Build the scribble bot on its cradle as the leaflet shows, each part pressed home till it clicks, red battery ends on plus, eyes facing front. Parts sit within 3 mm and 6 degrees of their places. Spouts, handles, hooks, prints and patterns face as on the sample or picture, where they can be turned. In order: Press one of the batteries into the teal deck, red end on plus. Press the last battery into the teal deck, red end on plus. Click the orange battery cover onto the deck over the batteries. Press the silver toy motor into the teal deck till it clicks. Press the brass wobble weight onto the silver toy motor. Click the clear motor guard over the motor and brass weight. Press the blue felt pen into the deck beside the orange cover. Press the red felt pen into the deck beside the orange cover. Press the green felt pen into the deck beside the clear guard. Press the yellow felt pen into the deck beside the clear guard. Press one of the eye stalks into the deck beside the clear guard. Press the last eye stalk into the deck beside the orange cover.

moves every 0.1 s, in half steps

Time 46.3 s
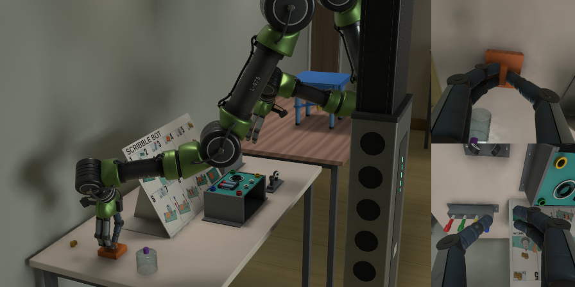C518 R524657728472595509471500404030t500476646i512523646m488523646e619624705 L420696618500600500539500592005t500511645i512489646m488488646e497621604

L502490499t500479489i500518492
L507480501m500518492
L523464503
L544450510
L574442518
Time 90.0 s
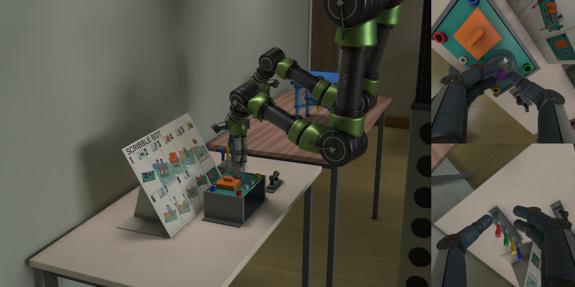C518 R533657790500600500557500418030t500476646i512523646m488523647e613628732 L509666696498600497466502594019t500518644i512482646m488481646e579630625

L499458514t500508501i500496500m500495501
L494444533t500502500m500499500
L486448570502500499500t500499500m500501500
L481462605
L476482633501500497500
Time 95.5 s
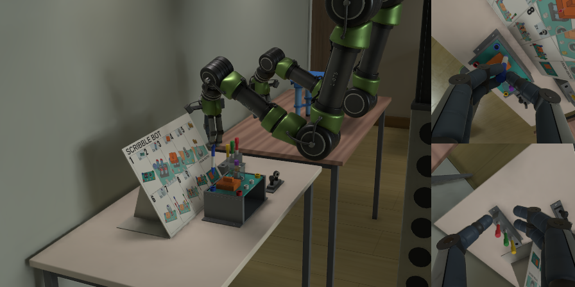C518 R533657790500600500557500418030t500476646i512523646m488523647e613628732 L490645679502600495466505594002t500511644i512492645m488491646e564628632

L496518447
L499514473
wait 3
L502500499
hold
L502500499498500501500
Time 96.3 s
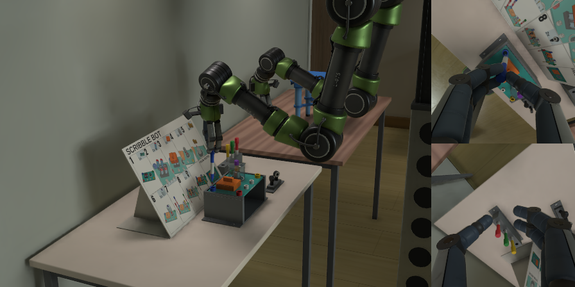C518 R533657790500600500557500418030t500476646i512523646m488523647e613628732 L490648674503600494466507594002t500511644i512492645m488491646e565628630

L502506499496500500500t500483492
L502512499492500498500
L500524500492500498500
L500532500
L502538499
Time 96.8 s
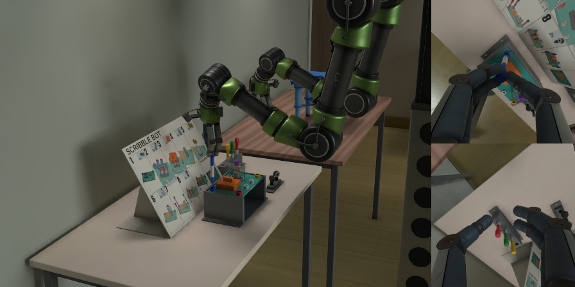C518 R533657790500600500557500418030t500476646i512523646m488523647e613628732 L489651674504599490466511593002t500511644i512492645m488491646e565628631

L502544499
L502554499
L502568499
L502578499
L502582499m500519490
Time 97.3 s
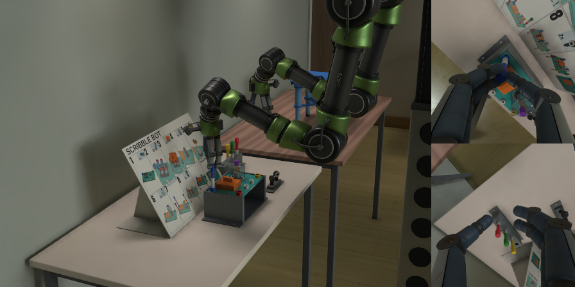C518 R533657790500600500557500418030t500476646i512523646m488523647e613628732 L489662674504599490466511593002t500511644i512492645m488491646e569629629

L502572499500500500500
L502558499
L503544498
L503534498
L502526499
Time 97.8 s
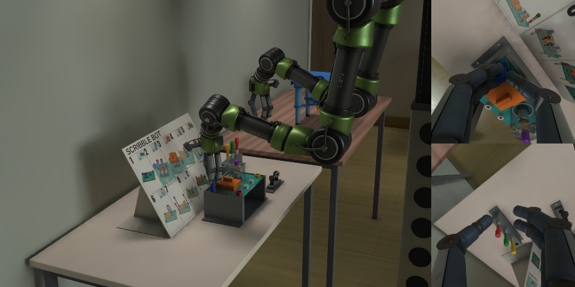C518 R533657790500600500557500418030t500476646i512523646m488523647e613628732 L489674674504599489466511593002t500511644i512492645m488491646e571629628

L502524499
L502520499
L503520498
hold
hold
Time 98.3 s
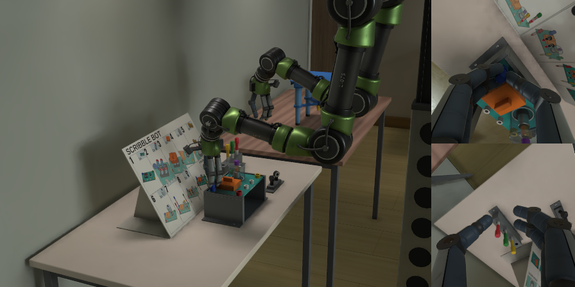C518 R534657790500600500557500418030t500476646i512523646m488523647e613628732 L489676674503599490466511593002t500511644i512492645m488491645e571629628

Lt500481490m500516493
hold
hold
hold
R494496497t500501500i500499501m500499500 L504508495t500491496i500508497m500509497
R484494493 L504500495t500501500i500501500m500501500
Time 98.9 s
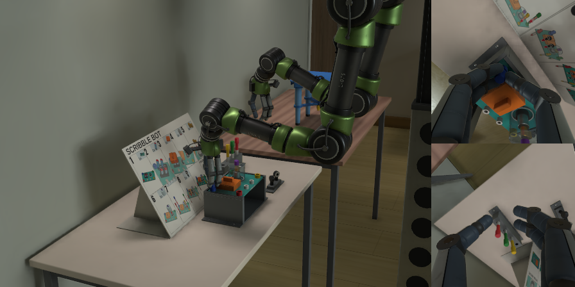C518 R533657790500600500557500418030t500476646i512523646m488523647e613628733 L489676675504599490466511593002t500510643i512492645m488490646e571629628

R464500486i500499500 Lt500501500i500499500m500499500
R446510478 L503500498t500502500i500497500m500497500
R423526470 L503500498t500503500i500496500m500496500
R411538465 L503496498t500508501i500488501m500490501
R412544467 L503488498t500511502i500486502m500489501
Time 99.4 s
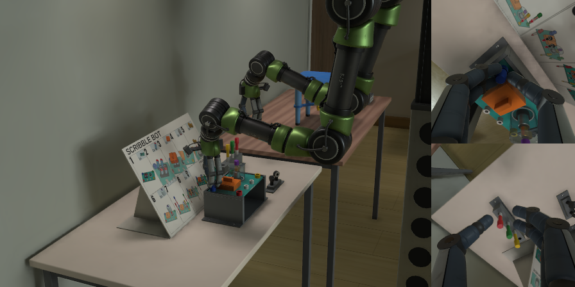C518 R522660786500600500557500418028t500476646i512522646m488522647e607627734 L489676674504599489466511593012t500516644i512487645m488485646e571629628

R423546470 L502476499t500506502i500489501m500493501
R446540478 L496458493498508501500t500504501m500496500
R466532485 L488446486496516505500i500498500
L472442470495528507500
L456448454493538508500t500501500
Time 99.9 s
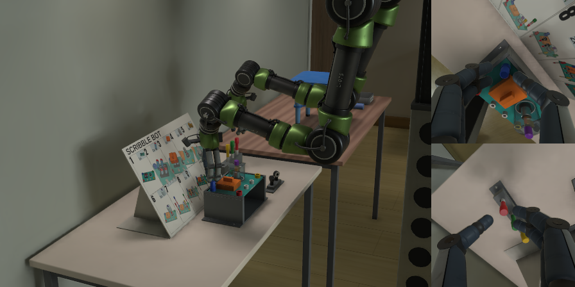C518 R511667782500600500557500418028t500476646i512522646m488522647e600625735 L488669673502599488472512595029t500523645i512477647m488477646e569629629

R499502498 L435454433493544508500
L417458418492548511500
L404462407492546511500
L399464401495546512500
L397466397495542512500
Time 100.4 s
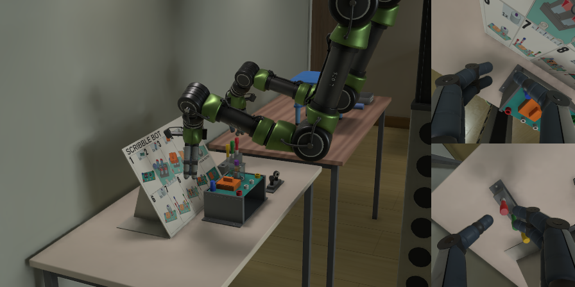C518 R511668782500600500557500418028t500476646i512522646m488522647e600625735 L472661657490598485501516599030t500524645i512477647m488477646e558627629

L397470397497540511500
L397472397497540511500
L396474396497540511500
L396478396497540511500
L395480394497540511500
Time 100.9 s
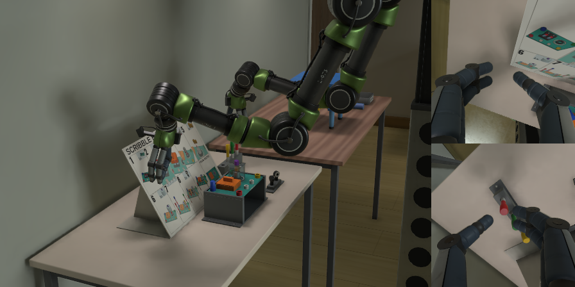C518 R511668782500600500557500418028t500476646i512522646m488522647e600625735 L451656637480597487527518595030t500524645i512477647m488477646e541621625

L395484394498540513500
L396486396501542513500
L399492398501544513500
L407496403501546513500
L421504416501548513500
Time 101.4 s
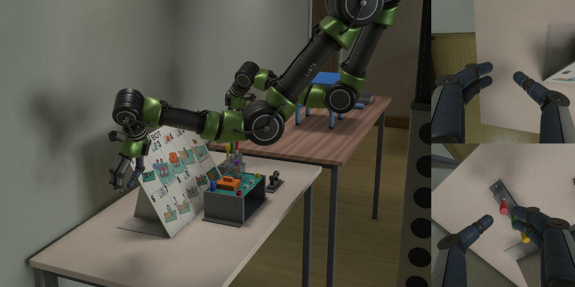C518 R511668781500600500557500418028t500476646i512522646m488522647e600625735 L430654617469595495551521583030t500524645i512477647m488477646e523610616

L437510432503546514500
L456514454502538512500
L474514471502528508500
L489510485501518506500
hold
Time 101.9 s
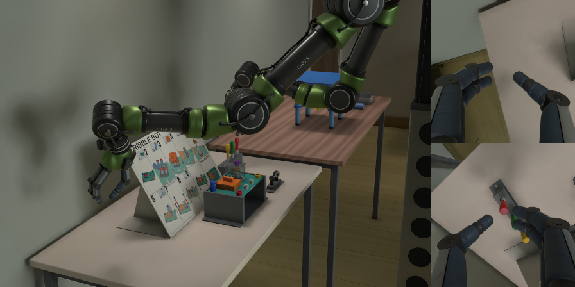C518 R511668781500600500557500418028t500476646i512522646m488522647e600625735 L420657608463593505568524569030t500524645i512477647m488477646e514600610

hold
hold
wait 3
L502496503
R504500503 L503496505
hold
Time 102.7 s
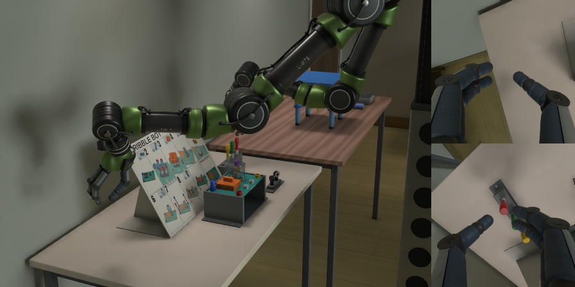C518 R511668781500600500557500418028t500476646i512522646m488522647e600625735 L420657608462592505569525568030t500524645i512477647m488477646e514600610

hold
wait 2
R504506503
R502514503
R502528503
R502536503t500505500i500496500m500496500
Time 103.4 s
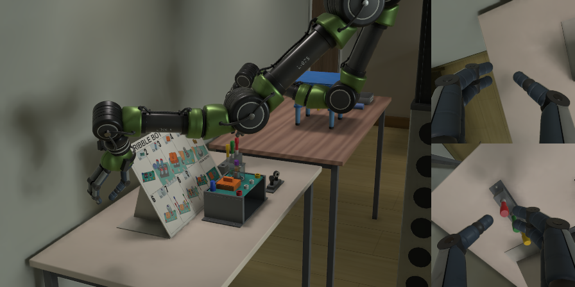C518 R511670782500600500557500418028t500476646i512522646m488522647e601625735 L420657608462592505569524568030t500524645i512477647m488477646e514600610

R504536503t500506500i500495500m500495500
R503530501t500506500m500495500
R503520501t500506500i500495500m500495500
Rt500506500i500495500m500495500
Rt500506500i500495500m500495500
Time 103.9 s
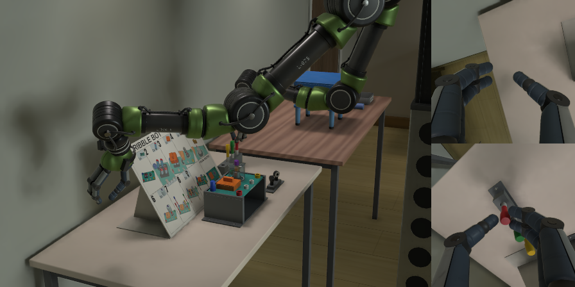C518 R511675782500600500557500418013t500485646i512515647m488515647e601625735 L420657608462592505569524568030t500524645i512477647m488477646e514600610

Rt500506500i500495500m500495500
Rt500504500i500495500m500495500
Rt500502499i500499500m500499499
Rt500510495i500494497m500493497
Rt500518490i500488494m500486494
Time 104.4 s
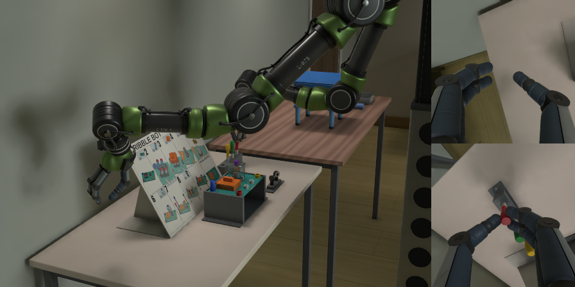C518 R511676782500600500557500418005t500490645i512512646m488512647e601625734 L420657608462592505569524568030t500524645i512477647m488477646e514600610

R503498501t500523487i500482491m500481491
R503488501i500483492
R503476501
R503454501m500483492
R503436501
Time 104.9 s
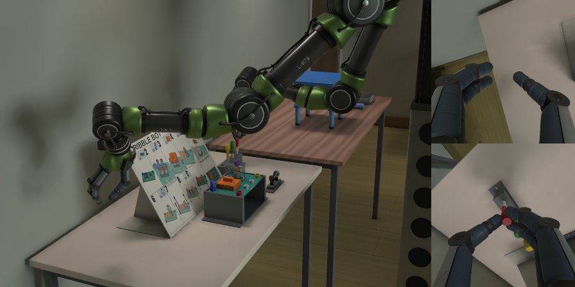C518 R511672782500600500557500418002t500492644i512511646m488511646e601625735 L420657608462592505569525568030t500524645i512477647m488477646e514600610

R504420495
R508414486
R521416456
R533426424499500498500
R546440394
